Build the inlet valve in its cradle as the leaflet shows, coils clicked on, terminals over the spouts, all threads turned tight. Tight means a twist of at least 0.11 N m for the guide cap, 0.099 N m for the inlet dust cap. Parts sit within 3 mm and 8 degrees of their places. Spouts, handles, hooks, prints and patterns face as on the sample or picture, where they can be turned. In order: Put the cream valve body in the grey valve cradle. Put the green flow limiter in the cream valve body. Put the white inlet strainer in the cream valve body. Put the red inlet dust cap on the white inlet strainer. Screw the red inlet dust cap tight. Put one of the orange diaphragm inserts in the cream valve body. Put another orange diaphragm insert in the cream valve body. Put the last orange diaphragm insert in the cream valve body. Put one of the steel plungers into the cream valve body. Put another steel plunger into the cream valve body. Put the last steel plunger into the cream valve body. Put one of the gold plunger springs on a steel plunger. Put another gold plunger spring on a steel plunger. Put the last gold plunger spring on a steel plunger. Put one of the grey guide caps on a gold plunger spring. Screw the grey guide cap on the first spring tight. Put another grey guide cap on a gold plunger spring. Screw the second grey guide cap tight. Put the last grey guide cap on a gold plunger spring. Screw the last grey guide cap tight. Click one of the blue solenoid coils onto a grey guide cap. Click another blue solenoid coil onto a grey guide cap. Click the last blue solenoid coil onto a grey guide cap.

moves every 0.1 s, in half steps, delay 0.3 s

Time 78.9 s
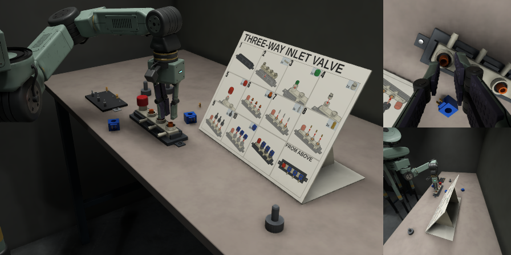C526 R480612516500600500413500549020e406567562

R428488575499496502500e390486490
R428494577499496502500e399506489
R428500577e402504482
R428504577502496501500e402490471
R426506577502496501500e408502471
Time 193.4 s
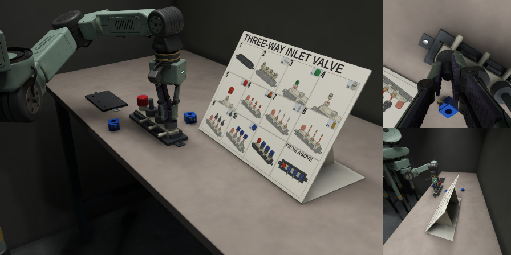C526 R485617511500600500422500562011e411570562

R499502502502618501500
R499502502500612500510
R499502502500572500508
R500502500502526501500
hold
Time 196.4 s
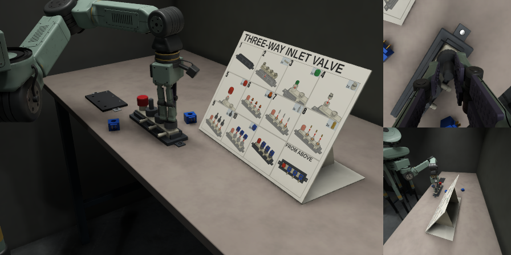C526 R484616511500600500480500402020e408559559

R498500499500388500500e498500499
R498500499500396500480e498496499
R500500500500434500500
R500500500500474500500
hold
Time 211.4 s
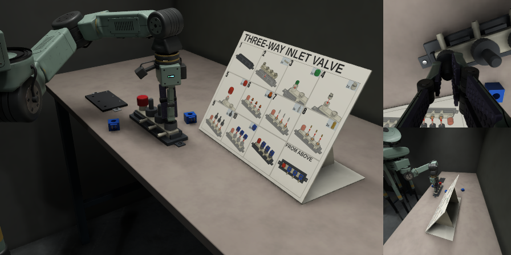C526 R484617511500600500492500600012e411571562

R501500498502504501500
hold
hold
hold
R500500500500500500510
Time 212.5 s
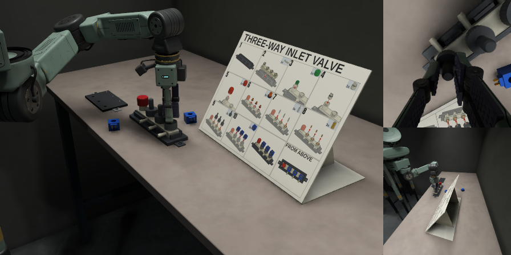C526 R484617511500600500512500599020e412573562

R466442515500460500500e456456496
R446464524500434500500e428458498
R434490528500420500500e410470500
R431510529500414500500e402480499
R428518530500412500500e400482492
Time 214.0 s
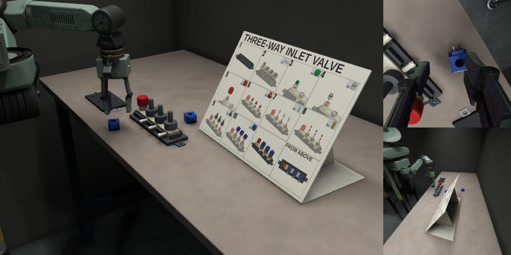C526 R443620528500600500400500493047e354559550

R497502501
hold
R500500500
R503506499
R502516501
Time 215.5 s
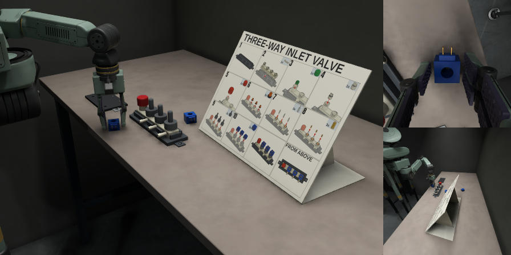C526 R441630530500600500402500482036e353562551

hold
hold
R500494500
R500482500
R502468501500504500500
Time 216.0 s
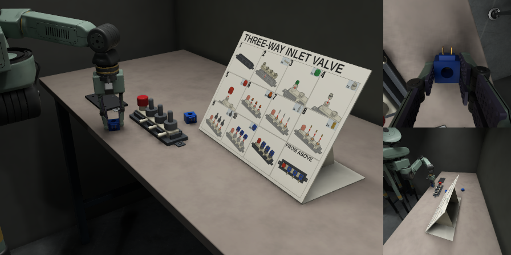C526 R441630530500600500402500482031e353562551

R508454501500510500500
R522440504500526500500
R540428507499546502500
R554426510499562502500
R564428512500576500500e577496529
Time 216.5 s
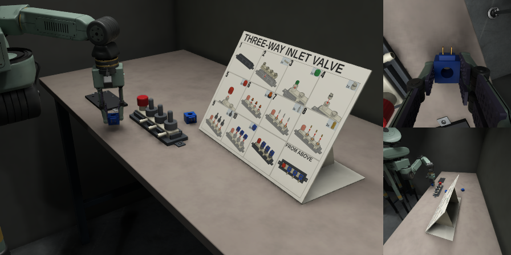C526 R442622530500600500401500488031e355559551

R570438512500582500500e581500529
R572450513500586500500e586510528
R569474511501582498500e578520525
R560502510501572498500
R542520507501550498500
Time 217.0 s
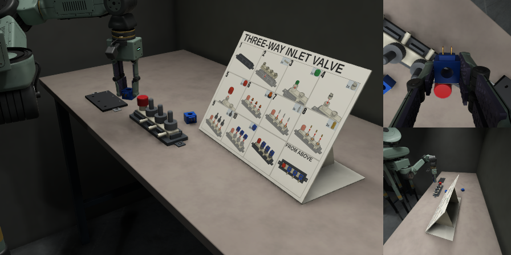C526 R458604533499600499413500550031e375559558

R522526504501526498500
R506520502
R500510500500502500500
hold
hold
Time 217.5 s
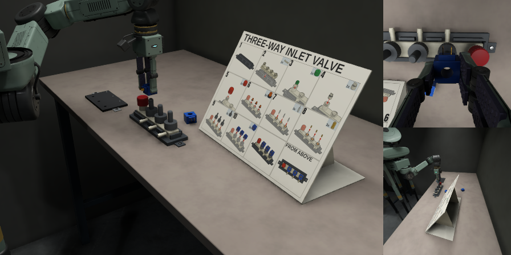C526 R469606535500600500446500584031e385565562

hold
R498506499
R498512499
R500514500
R500514500
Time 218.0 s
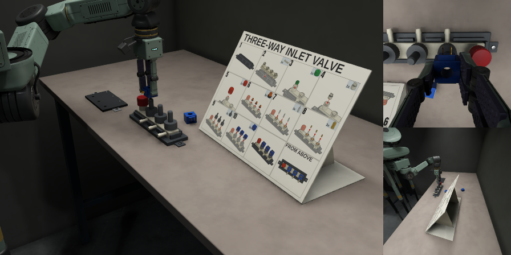C526 R469607535500600500446500584031e385566562

R500520500
R500526500
R500532500
R500532500
R500526500
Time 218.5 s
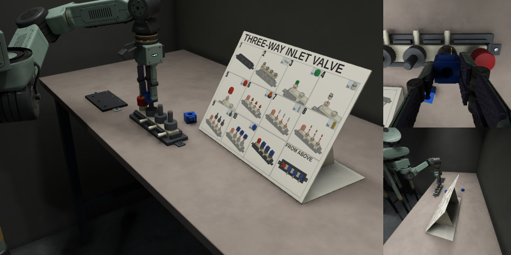C526 R469612535500600500446500584031e385568563

R500520500
R500522500
R500528500
hold
R500522500
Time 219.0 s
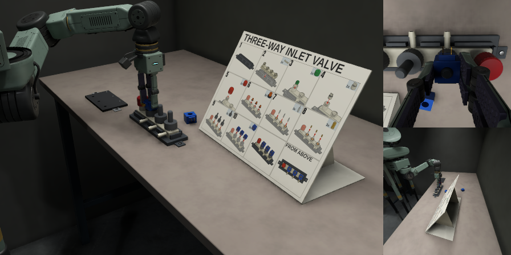C526 R469617535500600500446500584031e385571563

R500508500
R500494500
R500490500
hold
hold
hold
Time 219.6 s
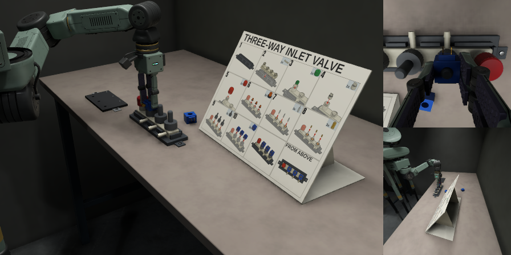C526 R469616535500600500446500584031e385570563

R500502500500500500500
R500506500500500500510
R500504500500500500508
hold
hold
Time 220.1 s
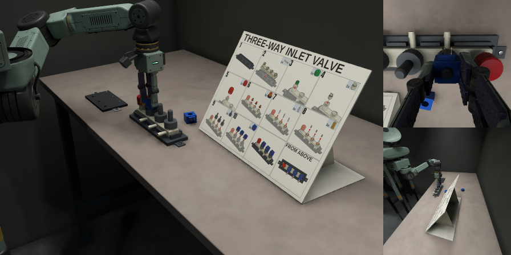C526 R469616535500600500446500584034e385570563

R500496500
R500472500
R502444501500496500508
R516436502500476500500
R536446505500454500500
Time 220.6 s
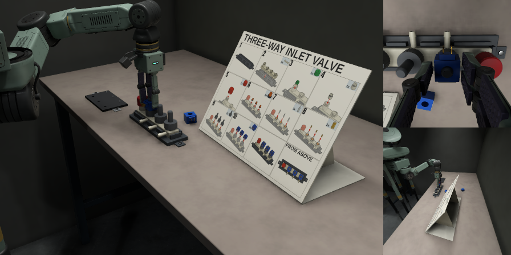C526 R469614535500600500446500584039e385569563

R553472507500434500500e540448485
R560498510500422500500
R563518509500418500500
R565530510501418498500
R564546512503416499500e557518502
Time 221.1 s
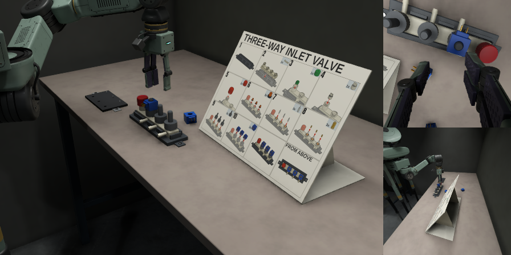C526 R479603536499600500414500551047e394557560

R560558510501420498500e555532506
R548566508501436498500e541528505
R534564507501454498500e529520503
R518550503501476498500
R508534501501490498500
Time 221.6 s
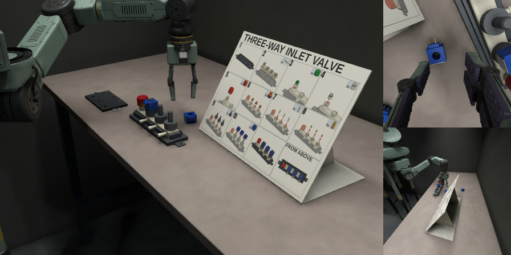C526 R495616539499600500402499482047e408560560

R502516501
R500506500
hold
hold
R498510499
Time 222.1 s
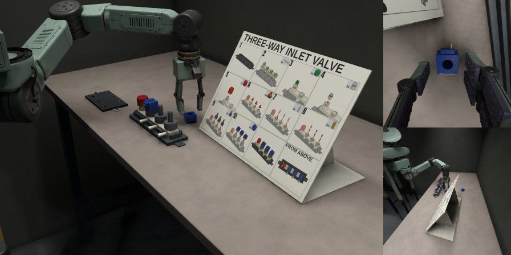C526 R498624539500600500404500471047e410563560

R498522499
R499526502
R500524500
R500518500
R500510500500500500474
hold
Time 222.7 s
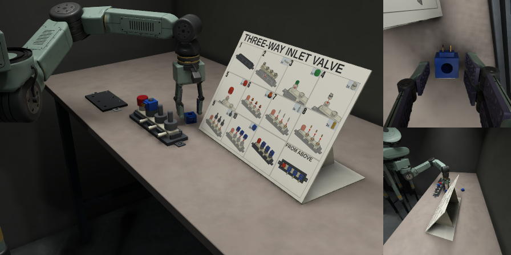C526 R498628539500600500404500471047e410565561

hold
hold
hold
hold
hold
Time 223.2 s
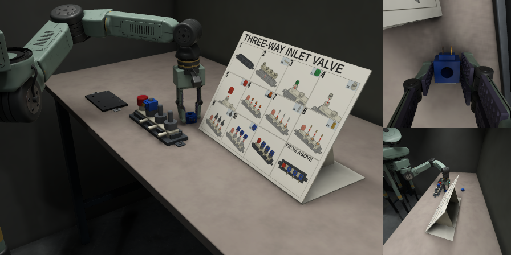C526 R498630539500600500404500471032e410565561

hold
R500498500
R500488500
R498474499
R497458497500506500500
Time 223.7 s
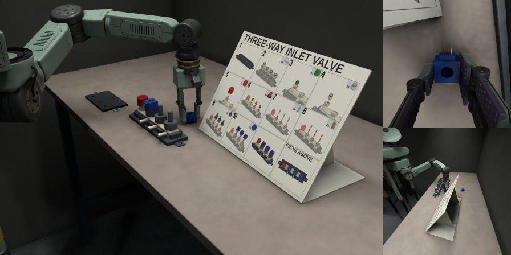C526 R498630539500600500404500471031e410565561

R492442493500516500500
R477424483500540500500
R464416471500562500500
R455422466499578502500
R451434460499588502500
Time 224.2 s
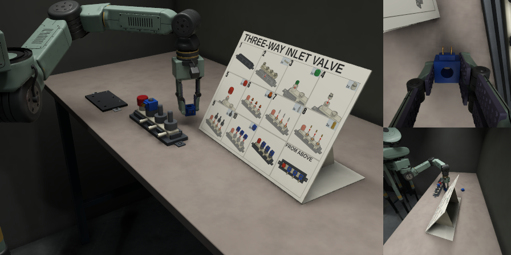C526 R496619538500600500402500479031e407560560

R449450459499592502500
R450466462499590502500
R454492463499586502500
R459516467499574502500e480518507
R474528479499546502500e478496500
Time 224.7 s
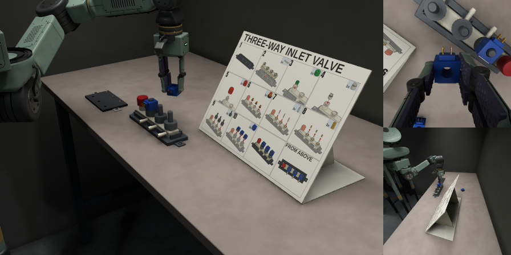C526 R484602528501600500414500552031e401560560

R490526492499518502500e485492499
R499518497500506500500
hold
hold
hold
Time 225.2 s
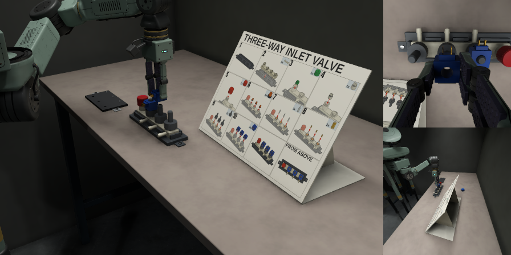C526 R477606523500600500446500584031e397562561

R499506502
R499512502
R499514502
R500514500
R500520500
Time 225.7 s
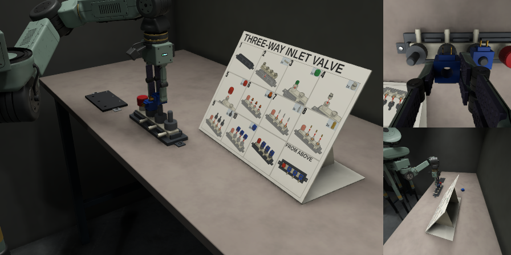C526 R477608523500600500446500584031e397562561

R500528500
R500530500
R500530500
R500526500
R500520500
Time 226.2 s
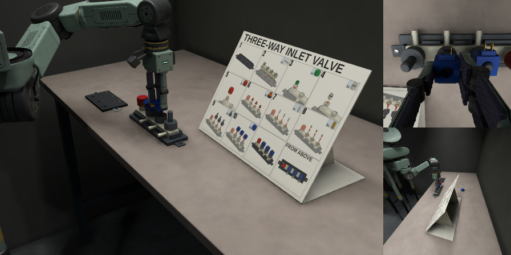C526 R477614523500600500446500584031e397565562

R500520500
R500526500
hold
R500522500
R500508500
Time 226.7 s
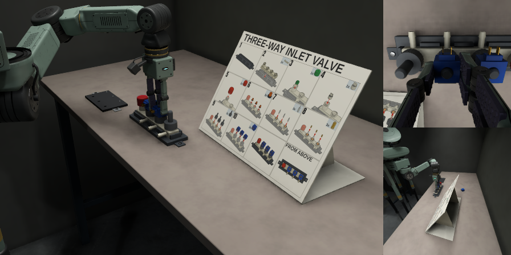C526 R477617523501600500446500584031e397567563

R500492500
R500490500
R500490500500500500500
hold
hold
R500502500
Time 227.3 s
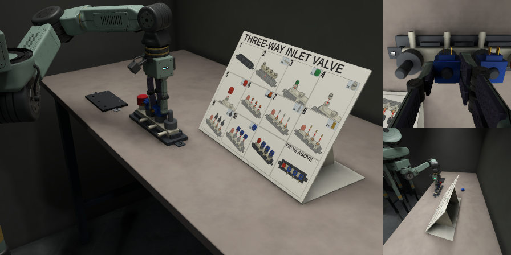C526 R477616523500600500446500584031e397567563

R500506500500500500510
R500504500500500500507
hold
hold
hold
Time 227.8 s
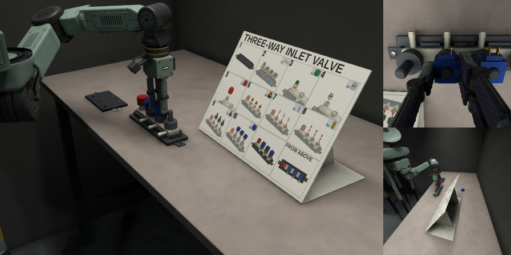C526 R477616523500600500446500584031e396567563

hold
R500496500
R500472500
R504448506500500500509
R525450529500494500500
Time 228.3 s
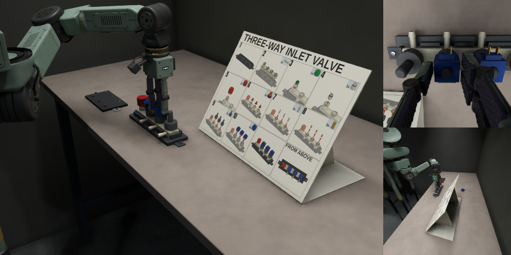C526 R477616523500600500446500584038e396567563

R551468556500486500500
R568488573500482500500
R573500579500480500500
R576508582502480501500
R577512583502480501500
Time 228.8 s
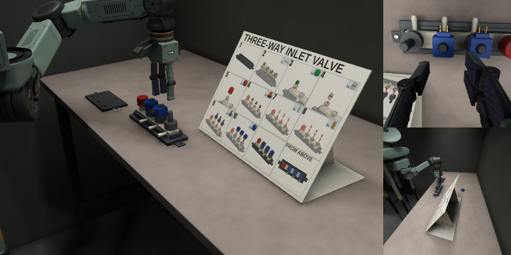C526 R484606531500600500440500580047e402563561

R574516580503480499500
R576518582501480498500
R574522582501480498500
R576524582503480499500
R573528579503482497500
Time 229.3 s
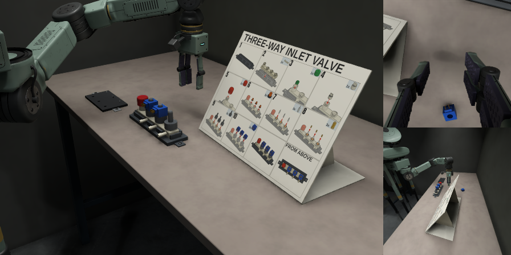C526 R504608552499600499427500568047e418565559

R573534579503482497500
R565542572503482499500
R559546563503484499500
R540544541503490499500
R518534520
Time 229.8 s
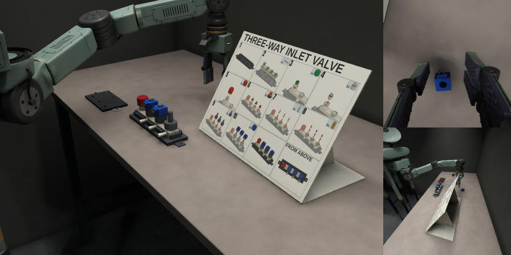C526 R523615574500600499416500554047e439571551

R505518508503498499500
R503508503
hold
hold
R500510500
